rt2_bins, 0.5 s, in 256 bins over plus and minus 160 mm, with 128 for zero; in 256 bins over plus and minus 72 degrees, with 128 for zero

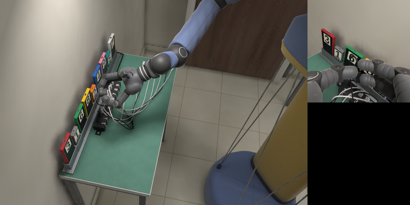R 754 -385 1000, 86 -15 -49, -6 -98 21, 1, tips 0 -14 158, 15 7 160, -15 13 160. Base. Camera 896 324 1889, -28 -54 -79, -91 41 4

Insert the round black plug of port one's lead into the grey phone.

0 192 175 125 140 108 104 254 128 128 128 128 128 128 128 128 128 128 128 128
